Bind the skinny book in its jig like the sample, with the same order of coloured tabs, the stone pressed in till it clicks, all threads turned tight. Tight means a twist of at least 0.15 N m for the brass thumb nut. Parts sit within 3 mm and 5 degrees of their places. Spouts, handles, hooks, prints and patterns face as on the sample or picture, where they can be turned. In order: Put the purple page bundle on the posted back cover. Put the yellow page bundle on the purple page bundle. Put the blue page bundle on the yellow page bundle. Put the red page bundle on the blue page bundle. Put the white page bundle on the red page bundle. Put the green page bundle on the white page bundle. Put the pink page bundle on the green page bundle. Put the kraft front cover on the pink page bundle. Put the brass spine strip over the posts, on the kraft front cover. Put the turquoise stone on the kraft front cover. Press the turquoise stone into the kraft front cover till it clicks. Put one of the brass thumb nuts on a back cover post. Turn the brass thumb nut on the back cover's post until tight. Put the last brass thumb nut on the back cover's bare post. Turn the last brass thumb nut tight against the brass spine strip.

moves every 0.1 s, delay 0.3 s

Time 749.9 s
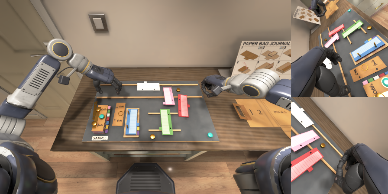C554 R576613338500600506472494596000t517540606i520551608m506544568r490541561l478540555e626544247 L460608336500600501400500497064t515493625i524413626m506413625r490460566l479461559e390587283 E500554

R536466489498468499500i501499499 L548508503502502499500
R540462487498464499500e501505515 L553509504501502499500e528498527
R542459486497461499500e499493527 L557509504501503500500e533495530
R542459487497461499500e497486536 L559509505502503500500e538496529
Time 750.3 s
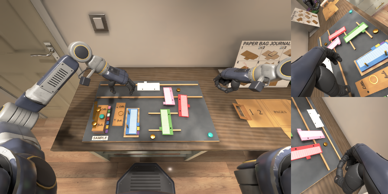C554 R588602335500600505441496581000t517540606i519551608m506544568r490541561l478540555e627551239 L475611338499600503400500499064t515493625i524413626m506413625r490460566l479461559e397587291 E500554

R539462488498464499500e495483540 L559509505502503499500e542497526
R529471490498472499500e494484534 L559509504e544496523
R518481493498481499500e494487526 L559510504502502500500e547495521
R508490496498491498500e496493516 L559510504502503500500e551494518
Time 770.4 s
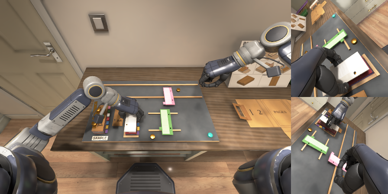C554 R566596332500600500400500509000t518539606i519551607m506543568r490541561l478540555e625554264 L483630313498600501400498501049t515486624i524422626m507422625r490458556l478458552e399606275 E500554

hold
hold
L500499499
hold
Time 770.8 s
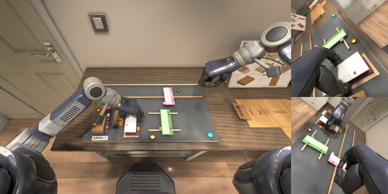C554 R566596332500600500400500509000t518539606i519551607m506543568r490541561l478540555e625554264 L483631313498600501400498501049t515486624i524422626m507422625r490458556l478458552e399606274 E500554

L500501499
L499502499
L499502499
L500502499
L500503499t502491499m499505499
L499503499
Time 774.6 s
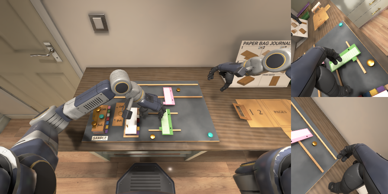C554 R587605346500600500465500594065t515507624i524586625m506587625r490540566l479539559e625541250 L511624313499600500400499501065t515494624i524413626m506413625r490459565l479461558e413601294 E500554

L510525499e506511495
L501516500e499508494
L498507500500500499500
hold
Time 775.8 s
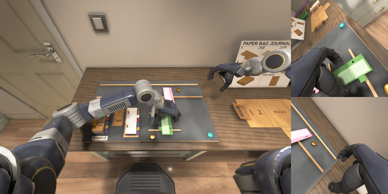C554 R586605346500600500465500594065t515507624i524586625m506587625r490540566l479539559e625541250 L527637313500600500400500500065t515494624i524413626m506413625r490460566l479461560e428603300 E500554

hold
hold
Lt500495500i500503500m500504500
Lt500487500i500511500m500512500
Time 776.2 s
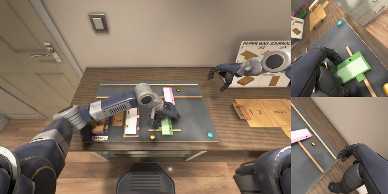C554 R586605346500600500465500594065t515507624i524586625m506587625r490540566l479539559e625541250 L527641313500600500400500500065t515494624i524413626m506413625r490460566l479461560e428605298 E500554

Lt500487500i500511500m500512500
Lt500499500i500502500m500503500
Lt500496500r500500499l500500499
Lt500492499i499500499m500501499r500500497l501500497
hold
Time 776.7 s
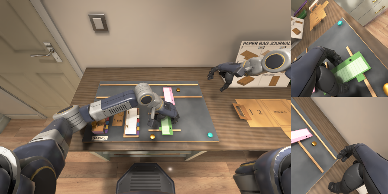C554 R586605346500600500465500594065t515507624i524586625m506587625r490540566l479539559e625541250 L527641313500600500400500500050t515486624i524421626m506421626r490460566l479461560e428605298 E500554

Lt500492499i500505499m500505499r500500497
L499499499501499500500i500505500m500506499r500500497l501500498
L499497499501495499500l500500498
L499495499500490499500r500500497l500500498
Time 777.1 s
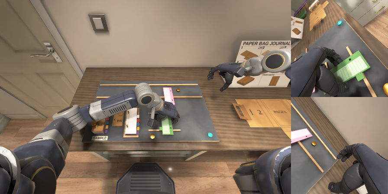C554 R586605346500600500465500594065t515507624i524586625m506587625r490540566l479539559e625541250 L527641313500600500400500500050t515484624i524419625m506420625r490460563l479461557e428605298 E500554

L498496499500482500500l500500498
L498499499500475500500r500499497l500499498
L498500499500471500500
L498500499500469500500e509512491
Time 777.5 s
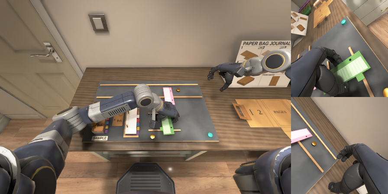C554 R586605346500600500465500594065t515507624i524586625m506587625r490540566l479539559e625541250 L527639313500600500401500489049t515485624i524420625m506420625r490460560l479461555e427606297 E500554

L499500499500470500500r500499499l500499499
L499500499500472500500
L498501500500478500500
L498503499501486500500r499499499l500499499
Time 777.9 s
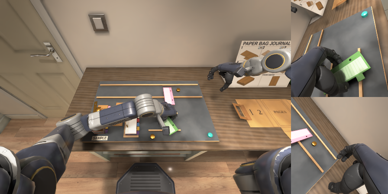C554 R586605346500600500465500594065t515507624i524586625m506587625r490540566l479539559e625541251 L527639314500600500415500448049t515485624i524420625m506421625r490459558l479460553e429611293 E500554

L499502499501493500500
hold
hold
Lt500494500i500503500m500504500
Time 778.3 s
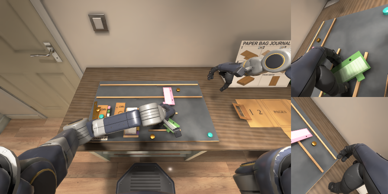C554 R586605346500600500465500594065t515507624i524586625m506587625r490540566l479539559e625541251 L526640314500600501433501426049t515485624i524420625m506421625r490458557l478458551e434616290 E500554

Lt500498500i500501500m500501500
L499499499t500501500i500499500m500499500
Lt500502500i500497500m500498500
Lt500503500i500496500m500496500
Lt500504500i500495500m500496500
Lt500505500m500496500r500500502l501502502
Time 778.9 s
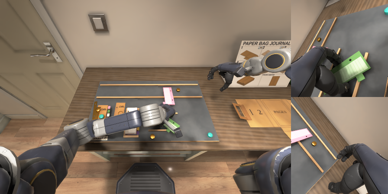C554 R586605346500600500465500594065t515507624i524586625m506587625r490540566l479539559e625541251 L526640314500600501433500426052t515486624i524420625m506419626r489458557l478458551e434616290 E500554

Lr500502506l500501503
Ll501502505
Lr500500502l500501503
L499499499r500500502
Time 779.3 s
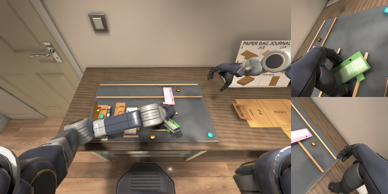C554 R586605346500600500465500594065t515507624i524586625m506587625r490540566l479539559e625541251 L526640314500600501433500426060t515490624i524415625m507415626r490458557l478459552e434616290 E500554

Lr500500502l500500502
L499497499
L499490499r500500502
L499481499r500500502l501500502
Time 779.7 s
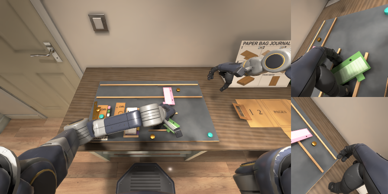C554 R586605346500600500465500594065t515507624i524586625m506587625r490540566l479539559e625541251 L526640314500600501433500426063t515492624i524414625m507414625r490459563l478461556e434616290 E500554

L498470499e506486517
L494462500500501500500e504482520
L479463503500505500500
R498499498 L463470506499508500500
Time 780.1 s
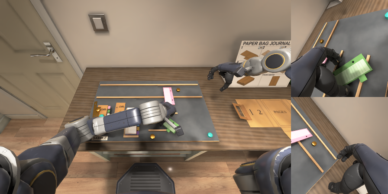C554 R586605346500600500465500594065t515507624i524586625m506587625r490540566l479539559e625541251 L526634314500600501433500426063t515492624i524414625m507414626r490459565l478461559e435614292 E500554

R491501494500504500500e500501500 L450478508499510500500
R483504490500508500500e500501500 L444485509500512500500
R472508484500513500500e501503501 L443489510500512500500
R464511479500518499500e502512508 L444489510500512500500
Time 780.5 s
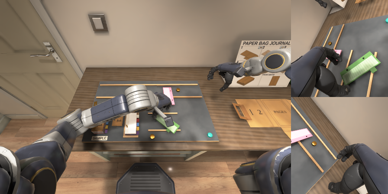C554 R586605346500600500466500594065t515507624i524586625m506587625r490540566l479539559e625541250 L515620316500600500427500432063t515492624i524414625m507414625r490459566l479461559e430609296 E500554

R457513476500522499500e502524520 L445489510500512500500
R454514475500524500500e498523534 L445489510500512501500
R453515474500525500500 L444489511499512501500
R452515474500526500500 L443489511499512500500
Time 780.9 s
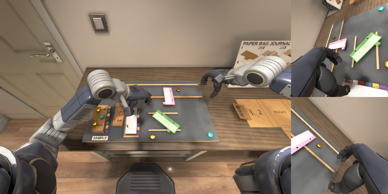C554 R574610339501600500487501599065t515507624i524586625m506587625r490540566l479539559e626543251 L491615321501600501416501446063t515492624i524414625m507414626r490459566l479461559e412609285 E500554

R450515473500527500500e463512582 L442489510500513500500
R450515472500527500500e446514587 L442489510500513501500
R451516473500526500500e433519581 L442489510500513501500
R453518473499525500500e422512569 L443489510500512500500e476475494
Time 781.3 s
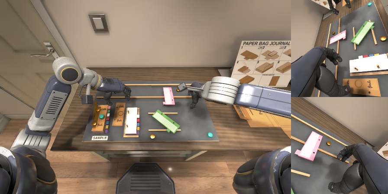C554 R553616327500600500525500597065t515507624i524586625m506587625r490540566l479539559e622552271 L467610326501600500408501461063t515492624i524414625m507414626r490459566l479461559e401607276 E500554

R463524477499520499500e427503550 L446489509500512500500e472467494
R474530484500514499500e443501530 L450489508500511500500e473461494
R487529491500508500500e466505515 L462491506500508501500e479466494
R496522496e486508505 L475494504500505501500e488478498
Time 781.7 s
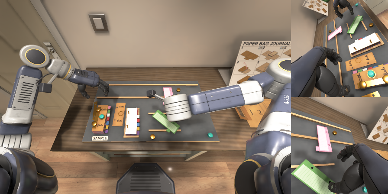C554 R533624316500600500558500581065t515507624i524586625m506587625r490540566l479539559e595558305 L442606330500600500402500479063t515492624i524414625m507414626r490459566l479461559e392600271 E500554

R501513498500501501500 L489497502500503501500e496490501
L498498500
hold
hold
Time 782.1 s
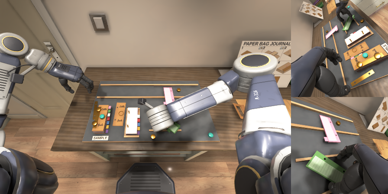C554 R528635313500600500566500575065t515507624i524586625m506587625r490540566l479539559e579561314 L427602333500600500400500491063t515492624i524414625m507414626r490459566l479461559e383586269 E500554

hold
hold
L502500499
R503500500 L503500499
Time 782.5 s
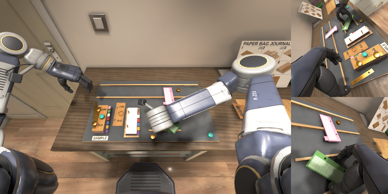C554 R527636313500600500566500575065t515507624i524586625m506587625r490540566l479539559e579561314 L427602333500600500400500491063t515492624i524414625m507414626r490459566l479461559e383586269 E500554

L503499499
hold
hold
hold
R500505500500501500500
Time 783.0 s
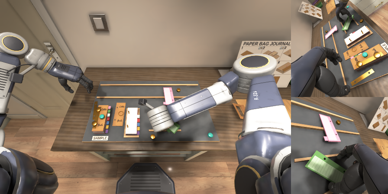C554 R528636313500600500566500575065t515507624i524586625m506587625r490540566l479539559e579561313 L427603333500600500400500491063t515492624i524414625m507414625r490459566l479461559e383586269 E500554

R499510501
R499511500
R500510499
R501506499
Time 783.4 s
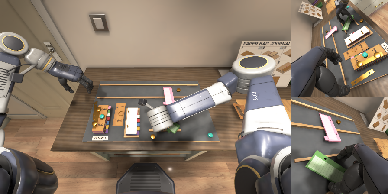C554 R528637314500600500567500574065t515507624i524586625m506587625r490540566l479539559e579561313 L427602333500600500400500491063t515492624i524414625m507414626r490459566l479461559e383586269 E500554

hold
hold
hold
Rt500508500i500491500m500492500
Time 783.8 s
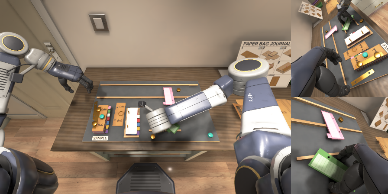C554 R527641314500600500567500574065t515507624i524586625m506587625r490540566l479539559e578564314 L427603333500600500400500491063t515492624i524414625m507414626r490459566l479461559e383586269 E500554

Rt500511500i500488500m500488500
Rt500511500i500489500m500488500
Rt500501500i500499500m500500499
Rt500506499i500499500m500500499r500500498l500500498
Rt500508499r500500497
Rt501509499i500496499m500496499l501500497
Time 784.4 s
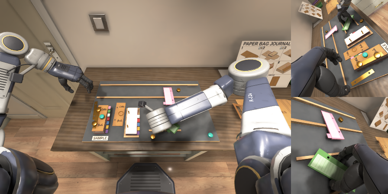C554 R527641314500600500567500574050t515513625i524577626m506578626r490540566l479539559e578564314 L427603333500600500400500491063t515492624i524414625m507414626r490459566l479461559e383586269 E500554

Ri499494499m500495499r500500497e505511497
Rr500500497l501501498e508521494
Rl500500498e508520494
Rr500500497l500500498
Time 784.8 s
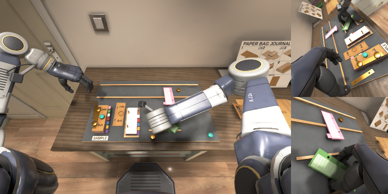C554 R527641314500600500567500574050t515514624i524579625m506579625r490540563l479539557e579566313 L427603333500600500400500491063t515492624i524414625m507414625r490459566l479461559e383586269 E500554

R500498499
R500492499i500495500m500496500r500501497l500501498
R501485499e501489501
R501477499e502482502
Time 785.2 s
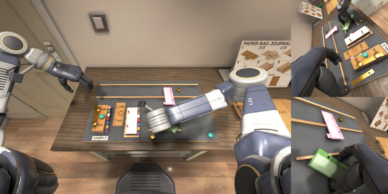C554 R527640314500600500567500574050t516514624i523578625m506579625r490540560l479540554e581570312 L427602333500600500400500491063t515492624i524414625m507414626r490459566l479461559e383585269 E500554

R498471499500497500500t500508499r499501499l500501499e500480502
R491470499500487500500e501476502
R485475499500476500500e502475501
R479486499500467500500e505479499
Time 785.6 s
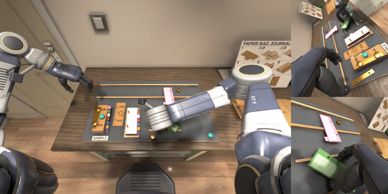C554 R527634314500600500567500574050t516514624i524578626m506579626r490541558l479540553e581566312 L427602333500600500400500491063t515492624i524414625m507414625r490459566l479461559e383586269 E500554

R476496499500463500500e506484497
R476499499500462500500e509485495
R476500499500462501500e514485493
R476499499500461501500e516485491
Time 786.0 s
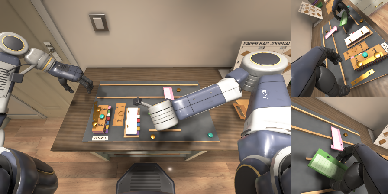C554 R521625314500600500540500592050t515514624i524578626m506578626r490542557l478541552e582557312 L427603333500600500400500491063t515492624i524414625m507414626r490459566l479461559e383586269 E500554

R476500498500461501500e517486491
R476500498500462501500e514487491
R476500499500462501500e510486492
R476500500500462501500e504484494
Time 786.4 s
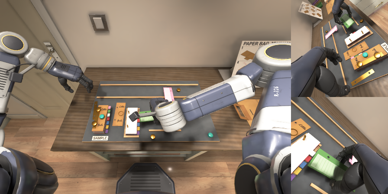C554 R510624314501600500483500599050t515514624i524578626m506578626r490542557l478541552e586550310 L427602333500600500400500491063t515492624i524414625m507414625r490459566l479461559e383586269 E500554

R476500500499462501500e496478497
R477500499499464500500e486473500
R479500499500466501500e477469501
R481499500500471501500e476475502
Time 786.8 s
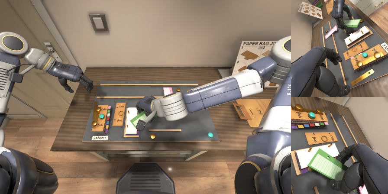C554 R499625314501600500432501573050t515514624i524578626m506578626r490542557l478541552e589543307 L427602333500600500400500491063t515492624i524414625m507414626r490459566l479461559e383586269 E500554

R484499501500476501500e488499505
R486500500500478501500e502529509
R489504499500481501500e508546510
R492510498500485501500e505543508
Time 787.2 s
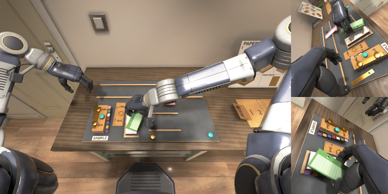C554 R489625314501600500404501527050t515514624i524578626m506578626r490542557l478541552e580532308 L427602333500600500400500491063t515492624i524414625m507414626r490459566l479461559e383586269 E500554

R495510498500490501500
hold
hold
hold
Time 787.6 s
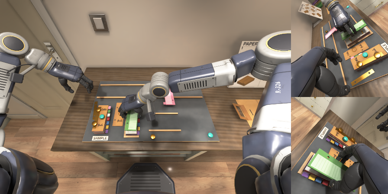C554 R484628313500600499400500502050t515514624i524578626m506578626r490542557l478541552e582548312 L427603333500600500400500491063t515492624i524414625m507414626r490459566l479461559e383586269 E500554

hold
hold
hold
R502500500
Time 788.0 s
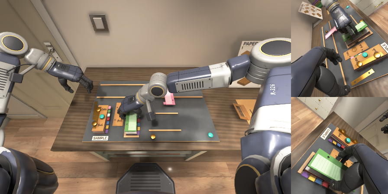C554 R483628313500600500400500500050t515514624i524578626m506578626r490542557l478541552e582549312 L427602333500600500400500491063t515492624i524414625m507414626r490459566l479461559e383586269 E500554

hold
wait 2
R500502499501500500500
R499505499501500501500
R500505499
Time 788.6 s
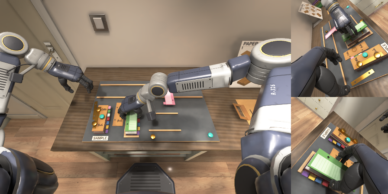C554 R484628314500600500400500500050t515514624i524578626m506578626r490542557l478541552e582549312 L427602333500600500400500491063t515492624i524414625m507414626r490459566l479461559e383586269 E500554

R501503499t501509499r500501499
R501502499
R501502499
hold
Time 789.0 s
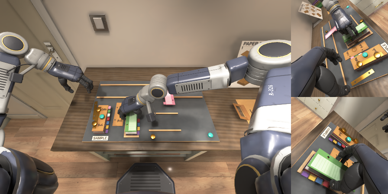C554 R483630314499600500400499500050t515514624i524578626m506578626r490542557l478541552e582550312 L427602333500600500400500491063t515492624i524414625m507414625r490459566l479461559e383586269 E500554

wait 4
R500499498
hold
hold
R501500498
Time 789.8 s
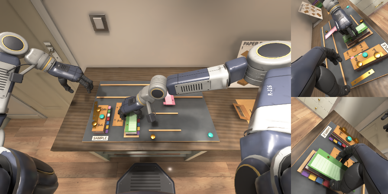C554 R483631314499600500400499500050t516514624i524578626m506578626r490542556l478541552e582551312 L427602333500600500400500491063t515492624i524414625m507414625r490459566l479461559e383586269 E500554

hold
hold
R501501499
R502502499
R502502499
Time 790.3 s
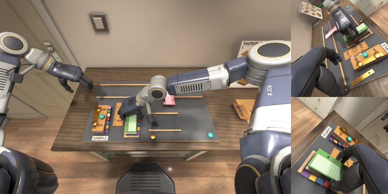C554 R483631314499600500400499500050t515514624i524578626m506578626r490542556l478541552e582550312 L427602333500600500400500491063t515492624i524414625m507414625r490459566l479461559e383586269 E500554

R501502499
R501502499
R501503499
R501505499
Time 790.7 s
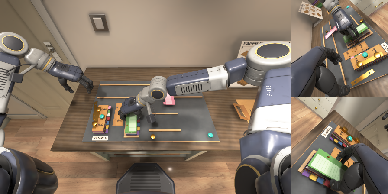C554 R483632314499600500400499500050t516514624i524578626m506578626r490542556l478541552e582551312 L427602333500600500400500491063t515492624i524414625m507414626r490459566l479461559e383586269 E500554

R501506499
R501506499e498502501
R501506499
hold
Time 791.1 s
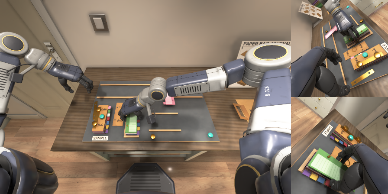C554 R483634314499600500400499500050t516514624i524578626m506578626r490542556l478541552e581552312 L427602333500600500400500491063t515492624i524414625m507414625r490459566l479461559e383586269 E500554

hold
hold
Rt501504500i500497500m500498500
Rt500499500i500499500m500499500
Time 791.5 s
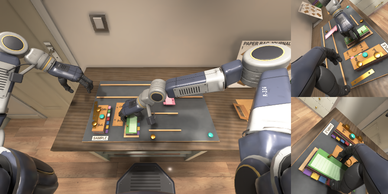C554 R483636314499600500400499500049t516514624i524578626m506578626r490542556l478541552e581553313 L427602333500600500400500491063t515492624i524414625m507414625r490459566l479461559e383586269 E500554

Rt500498500i500502500m500501500
Rt500497500i500503500m500503500
R501499498t500497500i500504500m500504500
Rt500495500i500507500m500507500r500499502l500500502
Rr500499504l501498503
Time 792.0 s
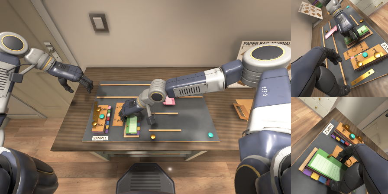C554 R483636314499600500400499500053t516512624i524580626m506579626r490542556l478541552e581553313 L427602333500600500400500491063t515492624i524414625m507414625r490459566l479461559e383586269 E500554

Rr500499503l501498503
Rr500499506l500499502
Rl500500502
R501499499r500500504l500500502
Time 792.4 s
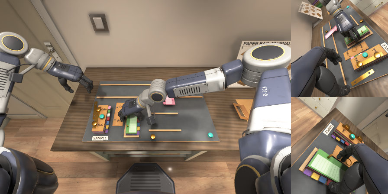C554 R483635314499600500400499500064t515507624i524586626m506586626r490541559l478540554e581553313 L427602333500600500400500491063t515492624i524414625m507414625r490459566l479461559e383586269 E500554

R501498499r500500502
R501493499r500500502l500500502
R501486499
R505479502500507501500l501500502
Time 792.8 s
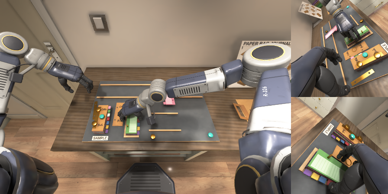C554 R483635314499600500400499500065t516507624i524587626m506587626r490540564l478540557e581553313 L427602333500600500400500491063t515492624i524414625m507414625r490459566l479461559e383586269 E500554

R512474508500519501500e506462491
R517478513499528500500e507462489
R519490513498531499500e512490492
R519498514497532499500e519517495
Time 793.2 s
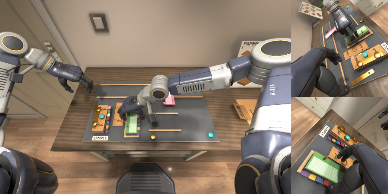C554 R486627316499600501401498513065t516507624i524587626m506587626r490540566l479539559e583543310 L427602333500600500400500491063t515492624i524414625m507414625r490459566l479461559e383586269 E500554

R521500518498536500500
R525500520498541499500
R526499521498544499500e504512500
R525499521498545498500e497508504
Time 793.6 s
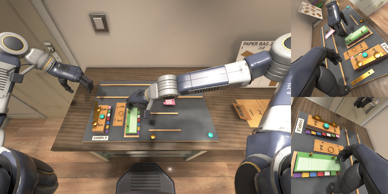C554 R494625323499600498419501558065t516507624i524587626m506587626r490540566l479539559e590545307 L427602333500600500400500491063t515492624i524414625m507414625r490459566l479461559e383586269 E500554

R525499521498544498500e490505506
R526500521498544497500e486503508
R526500522498545496500e483503510
R526500521498545496500e481502510
